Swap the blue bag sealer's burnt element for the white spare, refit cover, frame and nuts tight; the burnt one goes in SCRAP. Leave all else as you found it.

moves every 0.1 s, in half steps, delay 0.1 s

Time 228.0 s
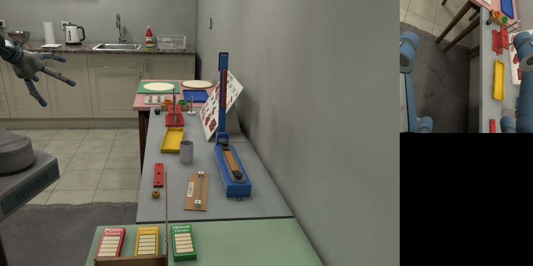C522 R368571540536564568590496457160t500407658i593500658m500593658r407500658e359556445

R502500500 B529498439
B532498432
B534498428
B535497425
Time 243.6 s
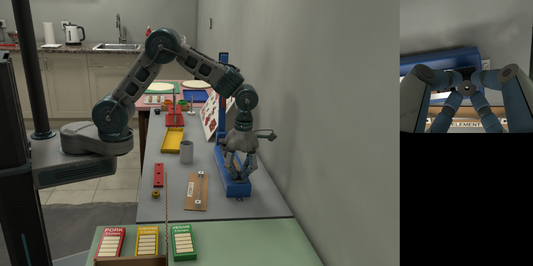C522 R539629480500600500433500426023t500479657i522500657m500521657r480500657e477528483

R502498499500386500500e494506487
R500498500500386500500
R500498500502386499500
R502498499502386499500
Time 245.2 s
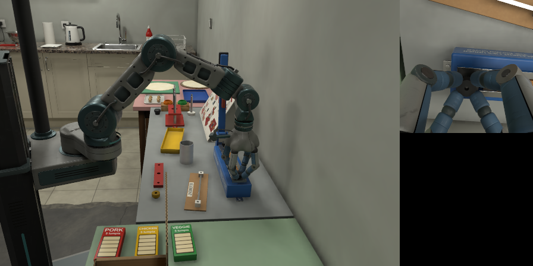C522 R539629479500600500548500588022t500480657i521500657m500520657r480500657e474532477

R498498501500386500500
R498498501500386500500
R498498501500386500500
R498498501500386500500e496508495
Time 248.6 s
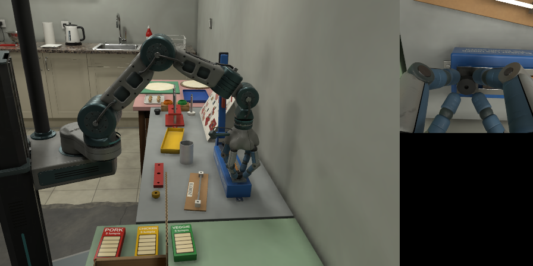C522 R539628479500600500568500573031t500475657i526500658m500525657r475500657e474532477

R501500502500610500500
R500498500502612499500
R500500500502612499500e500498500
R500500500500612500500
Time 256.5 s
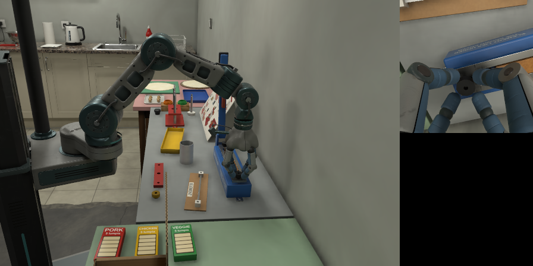C522 R539628480500600499588500548032t500474658i525500657m500525658r475500657e474532477

R500500500502612499500
R500500500502612499500e502498499
R500498500500612500500
R499498498500612500500
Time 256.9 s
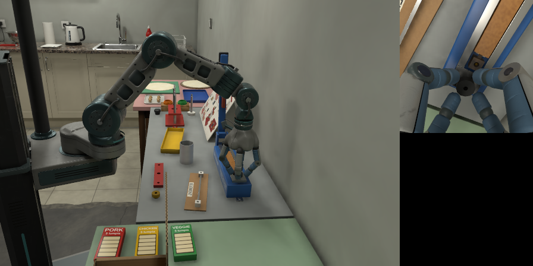C522 R539628480500600500595500468032t500474658i525500657m500525658r475500657e475530478

R501500502500610500500
R500500500500610500500
R500500500500612500500
R500500500500612500500e501498502
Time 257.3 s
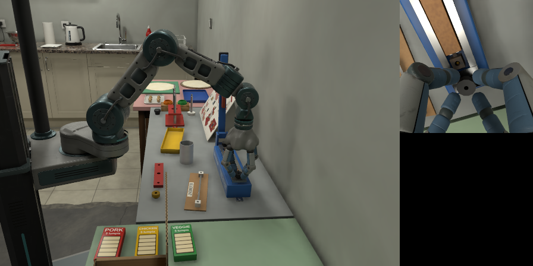C522 R539628479500600500540500408032t500474658i525500657m500525658r475500657e475529480

R500500500500612500500
R499500498500612500500
R501500502500612500500
R501500502499610498500
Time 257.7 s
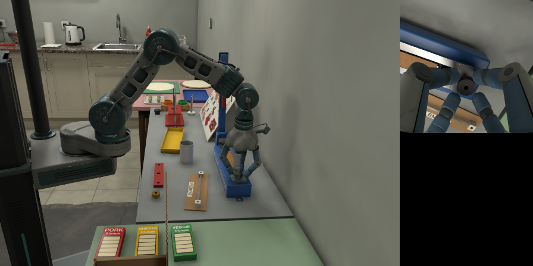C522 R539628480500600500459500409032t500474658i525500657m500525658r475500657e476528481

R499500498499610498500
R498500499500606500500
R500502500500578500500e503502503
R501504502500544500500
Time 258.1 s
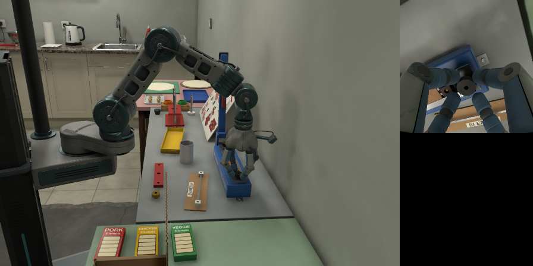C522 R539628480500600500407500464032t500474658i525500657m500525658r475500657e476527484

R500504500500518500500
hold
hold
hold
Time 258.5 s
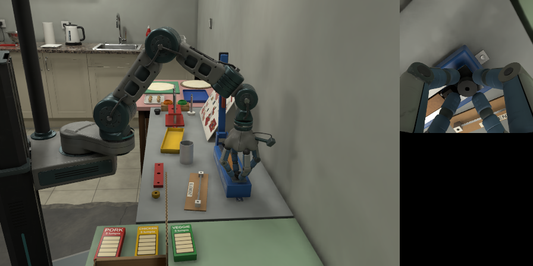C522 R539629480500600500403500477032t500474658i525500657m500525658r475500657e477527484

R499500498500492500500t500505500i495500500m500495500r505500500
R499500498500482500500
R500500500500458500500t500505500i495500500m500495500r505500500
R500498500500432500500t500501500m500499500r502500500
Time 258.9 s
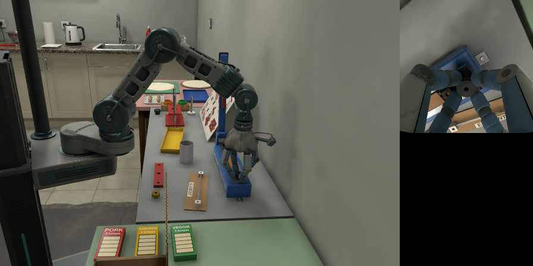C522 R539629479500600500406500467025t500478658i522500658m500522658r478500658e477528483

R500500500500408500500t500504498i494500497m500494497r506500497
R500500500500394500500t500508496i488500494m500488494r511500494
R500500500500388500500t500510495i484500492m500484492r516500492
R500498500500386500500e496506487
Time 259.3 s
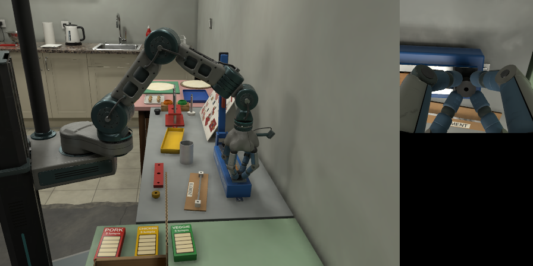C522 R539629479500600500449500414022t500479657i521500657m500521657r479500657e476528482

R500498500500386500500r514500493
R500498500500386500500
R500498500500386500500
R500498500500386500500
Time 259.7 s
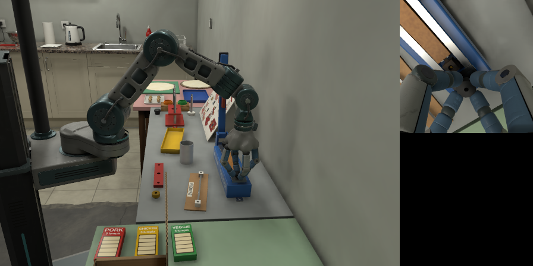C522 R539629480500600500531500405022t500480657i520500657m500521657r479500657e476529480

R500498500500386500500
R500498500500386500500e495508489
R500498500500386500500
R500498500500386500500
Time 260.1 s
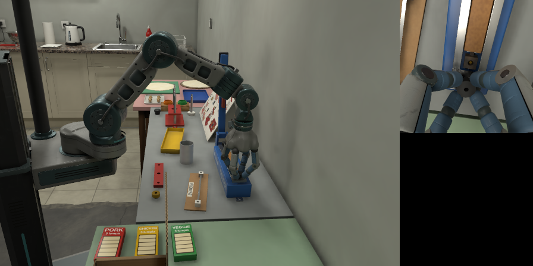C522 R539629479500600500592500461022t500480657i520500657m500520657r479500657e475530479

R500498500500386500500
R500498500500386500500
R500498500500386500500
R500498500498386501500
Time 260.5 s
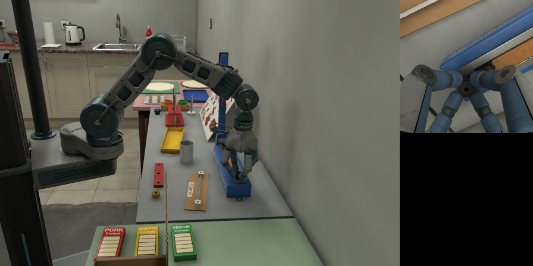C522 R539629479500600500590500543022t500480657i520500657m500521657r479500657e474531477

R500498500498386501500e494510493
R500498500500388500500
R500498500500386500500
R500498500500386500500
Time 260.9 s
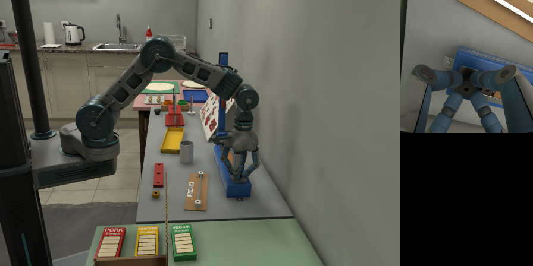C522 R539629479500600500528500596022t500480657i520500657m500521657r479500657e474533476

R500498500500386500500
R500498500500386500500
R500498500500386500500
R500498500500386500500
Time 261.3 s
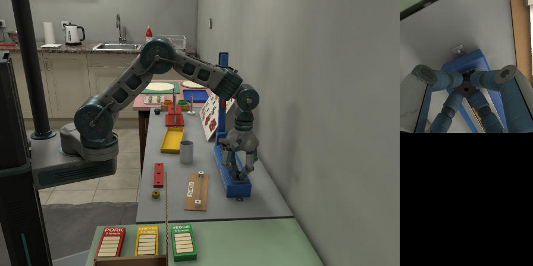C522 R539629479500600500446500584022t500480657i520500657m500521657r479500657e474534476

R500498500500386500500e495508495
R500498500500394500500
R498498501500434500500
R500498500500476500500
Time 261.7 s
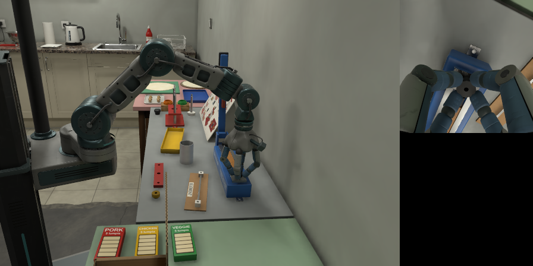C522 R539629479500600500402500522022t500480657i520500657m500521657r479500657e473535475

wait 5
R500496500
hold
hold
R498494501499506498500t500504498i492500497m500492497r507500497
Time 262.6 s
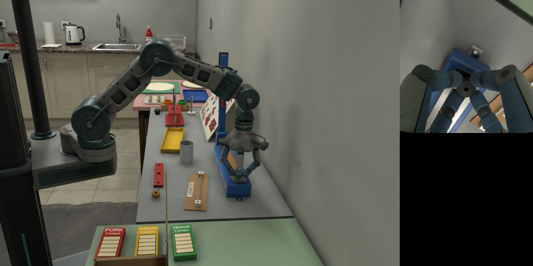C522 R539629479499600500402500518022t500480657i520500657m500521657r479500657e473535475

R498492501499518498500t500499500i501500500m500499500r501500500
R498492501500542500500t500498500i502500500m500502500r498500500
R500494500500568500500t500497500i503500500m500503500r497500500
R500498500500590500500
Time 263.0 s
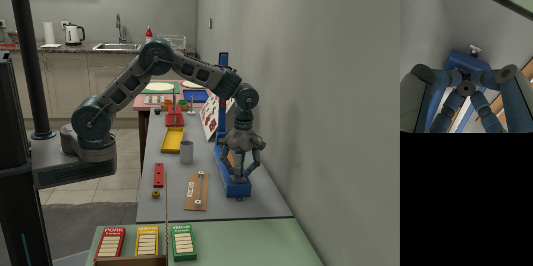C522 R539628479500600500406500533025t500478657i522500658m500522658r478500658e473534475

R500500500500604500500e500500500
R500500500500608500500i502500500m500502500
R498500501500610500500t500499500r499500500
R499502502500610500500
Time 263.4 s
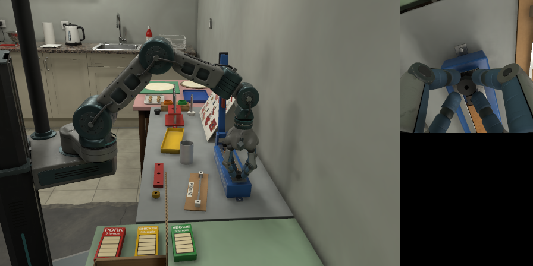C522 R539628479500600500452501588030t500476657i524500658m500524658r476500657e473534475

R501502502500610500500
R502500499500610500500
R500498500502608499500
R498500501500608500500e500498500
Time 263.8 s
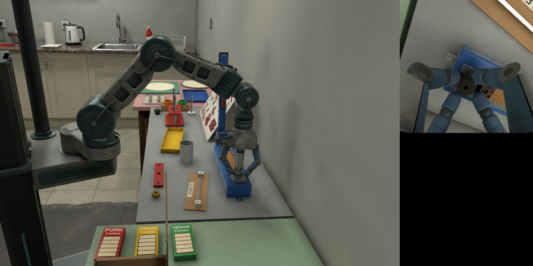C522 R539628480500600500531500595031t500475657i525500658m500525658r475500657e474532477

R499500498500610500500
R500500500500610500500
R500500500500610500500
R500500500500608500500
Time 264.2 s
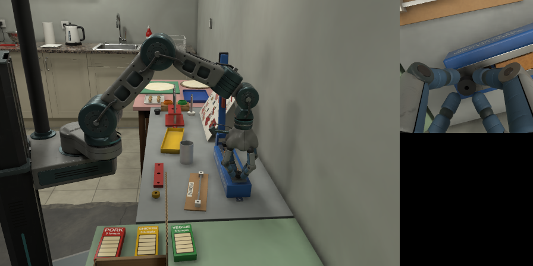C522 R539628479500600500591500543032t500475657i525500658m500525658r475500657e474531477

R500498500500608500500
R500500500500610500500
R501500502500610500500e501500502
R500500500500610500500
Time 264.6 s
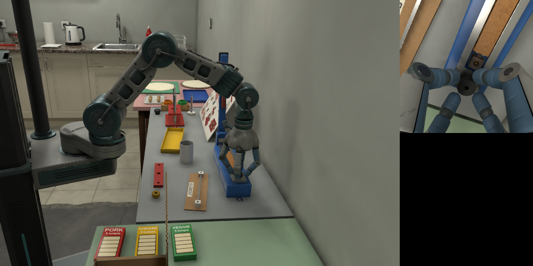C522 R539628480500600500593500463032t500475657i525500658m500525658r475500657e475530479

R499498498500610500500
R501500502499608498500
R501500502499602498500
R498502499500576500500
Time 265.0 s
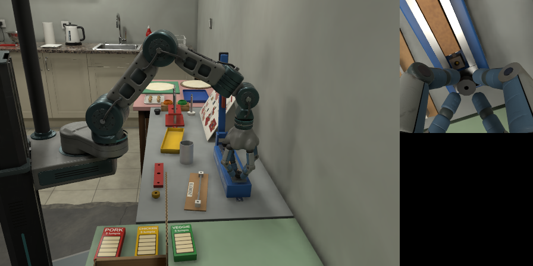C522 R539628480500600500537500407032t500475657i525500658m500525658r475500657e475529480

R499504498500544500500
R500504500500518500500
R500500500
hold
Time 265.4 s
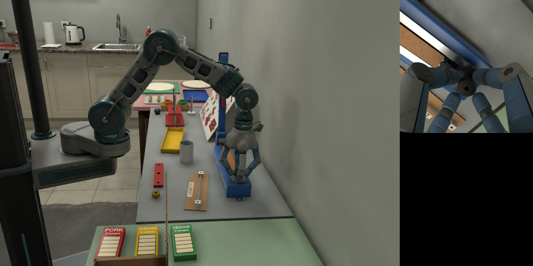C522 R539628480500600500499500400032t500475657i525500658m500525658r475500657e476529481

hold
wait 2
R500502500
hold
hold
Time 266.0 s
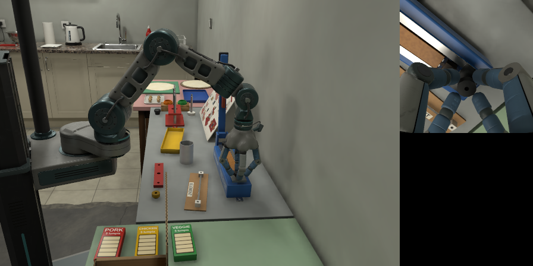C522 R539629480500600500500500400032t500475657i525500658m500525658r475500657e476529481

hold
R500500500500494500500t500504500i495500500m500494500r505500500
R500500500500482500500
R500500500500458500500t500504500i495500500m500494500r505500500
R500498500500432500500i499500499m500500499r500500499
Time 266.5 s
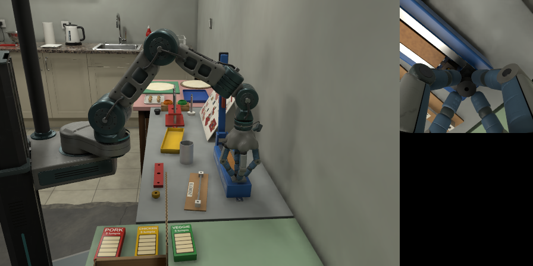C522 R539629480500600500505500400026t500477657i523500658m500522658r478500658e476529481

R500498500500408500500t500503499i493500497m500493497r506500498e495508489
R501500502500394500500t500507497i487500494m500487494r512500495
R500500500500390500500t500509495i484500492m500482491r516500492
R500498500500388500500m500484492
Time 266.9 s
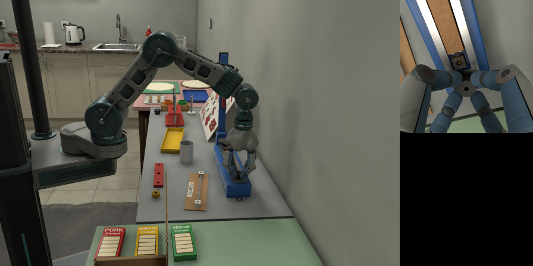C522 R539629479500600500563500423023t500479657i521500657m500521658r479500657e475530479

R500498500500388500500
R500498500500388500500
R500496500501388502500i486500493
R498496501501388502500r514500493e497508490
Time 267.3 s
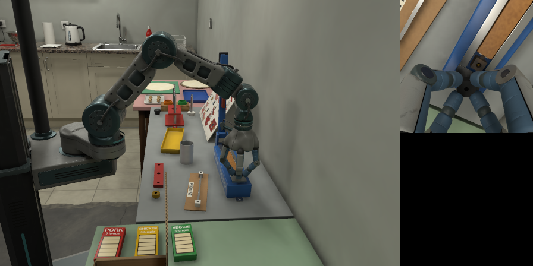C522 R539629479500600500600500495022t500480656i520500657m500520657r480500657e475531478

R498496501500388500500
R498496501500386500500
R501496502500388500500
R498496501500388500500
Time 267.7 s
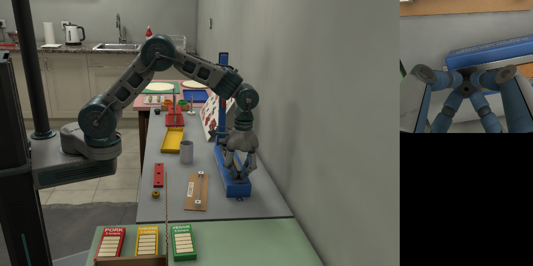C522 R539629479500600500571500571022t500480656i520500657m500520657r480500657e474532477

R498496501500388500500
R498496501500388500500e494508493
R498494501500388500500
R498494501500388500500
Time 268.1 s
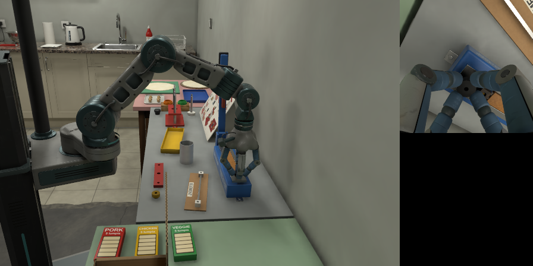C522 R539629479500600500495500600022t500479656i520500657m500520657r480500657e474533476

R500494500500388500500
R498494501499386498500
R500498500499388498500
R500500500500396500500
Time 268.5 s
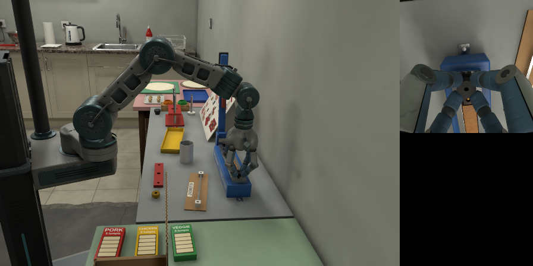C522 R539628480500600500422500563022t500480656i520500657m500520657r480500657e473534475

R500500500500434500500
R500500500500476500500
hold
hold
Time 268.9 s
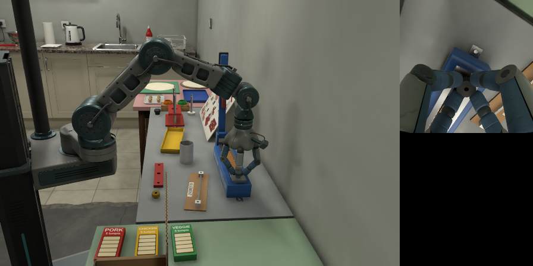C522 R539628480500600500402500518022t500480656i520500657m500520657r480500657e473534475

R500496500
R500492500
R500486500e493502496
R499478498
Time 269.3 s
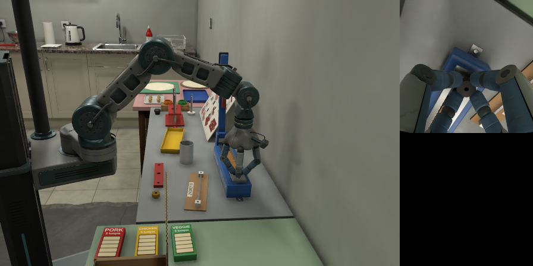C522 R539627480500600500402500518022t500480656i520500657m500520657r480500657e473534475

R495464491500508500500
R491456476500522500500
R479476440500554500500
R468504403500584500500
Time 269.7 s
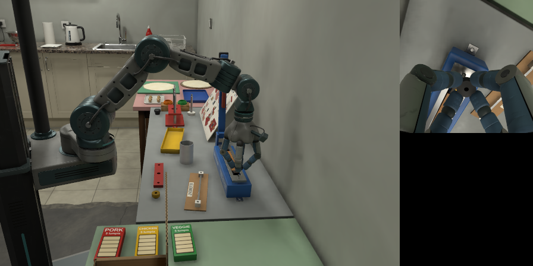C522 R538620477500600500403500525022t500480656i520500657m500520657r480500657e470532474

R463526384501600502500
R460536382501604502500
R460540382500604500500
R460540382500602500500
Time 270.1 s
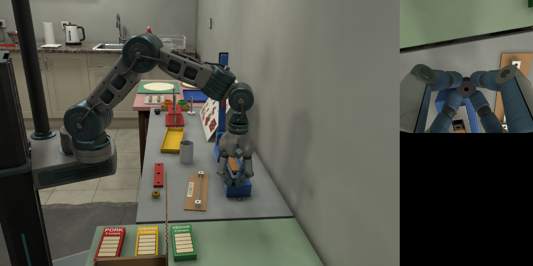C522 R531624454500600500442500581022t500480656i520500657m500520657r480500657e465531463

R463546390500598500500e489518445
R466554404498588501500e494526450
R478560436498556501500
R492558471499526498500
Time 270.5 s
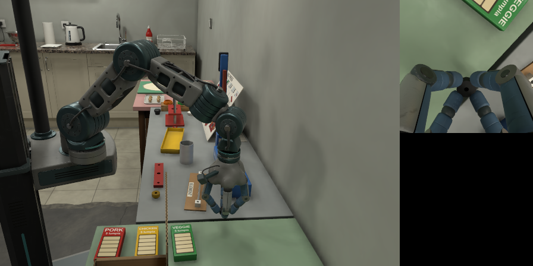C522 R523634431500600500510500599022t500480656i520500657m500520657r480500657e463535452

R498544494499508498500
R498528499
R500516500
R502510501
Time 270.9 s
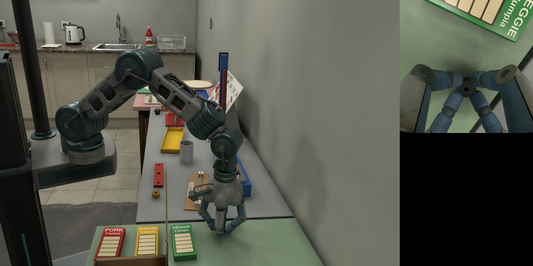C522 R521644427500600500522500598022t500480656i520500657m500520657r480500657e465539449

R501504502
hold
hold
hold
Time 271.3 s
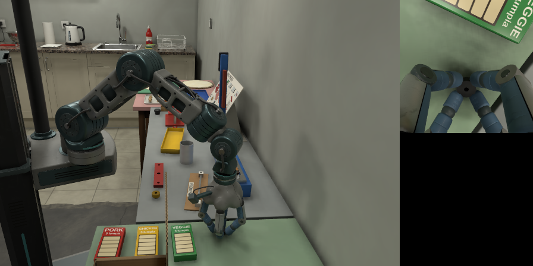C522 R522645427501600500522500598022t500480656i520500657m500520657r480500657e466539449

Rt500504499i493500497m500492497r508500497
R500500500t500501500i501500500m500499500r501500500
Rt500498500i502500500m500502500r498500500
Rt500496500i504500500m500504500r496500500
Rt500494500i506500500m500507500r494500500
